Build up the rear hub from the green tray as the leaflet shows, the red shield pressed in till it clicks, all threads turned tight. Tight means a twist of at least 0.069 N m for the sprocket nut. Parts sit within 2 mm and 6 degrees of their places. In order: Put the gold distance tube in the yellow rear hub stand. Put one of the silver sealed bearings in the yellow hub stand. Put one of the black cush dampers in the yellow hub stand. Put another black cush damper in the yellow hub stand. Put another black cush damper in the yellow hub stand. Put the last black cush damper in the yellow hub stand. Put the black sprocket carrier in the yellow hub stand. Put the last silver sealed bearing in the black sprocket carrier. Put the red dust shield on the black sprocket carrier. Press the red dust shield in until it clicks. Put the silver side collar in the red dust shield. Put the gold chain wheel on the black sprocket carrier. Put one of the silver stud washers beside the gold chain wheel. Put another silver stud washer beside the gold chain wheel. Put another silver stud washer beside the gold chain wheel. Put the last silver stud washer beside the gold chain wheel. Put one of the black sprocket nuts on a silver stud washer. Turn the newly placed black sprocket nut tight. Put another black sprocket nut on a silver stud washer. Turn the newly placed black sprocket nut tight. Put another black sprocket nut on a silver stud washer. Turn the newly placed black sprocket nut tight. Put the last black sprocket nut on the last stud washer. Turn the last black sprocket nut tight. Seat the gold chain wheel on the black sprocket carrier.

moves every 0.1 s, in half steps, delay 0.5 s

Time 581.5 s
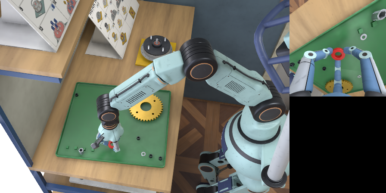C554 R473803413500600500458500591032t500477647i522512646m480512646e545692425

R543496625501518499500
R544500622501520499500
R545500623501522499500
R545500626500524500500
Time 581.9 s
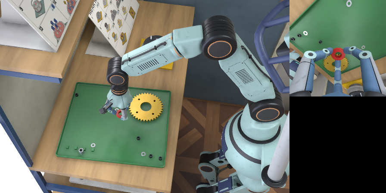C554 R482784438499600500465500594032t500477647i522512646m480512646e559680435

R545500626500522500500
R545500626501520499500i489495495
R543500625501520499500
R542502623503518500500
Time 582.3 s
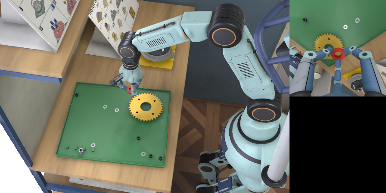C554 R491782465499600500478500598032t500477647i522512646m480512646e564677444

R542500623503514500500
R543500625501512499500
R542500620500510500500
R536500604501508501500
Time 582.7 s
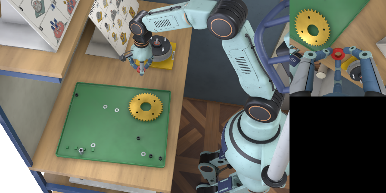C554 R500782494499600499495501600032t500477647i522512646m480512646e566678454

R530500585503506500500
R522500561501504499500
R513500536501504499500
R506500516
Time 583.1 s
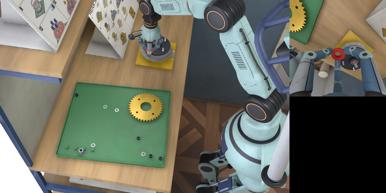C554 R509782521499600499507501600032t500477647i521513646m479512646e567683467

R500502503
R499508499
R500514500
R500510500
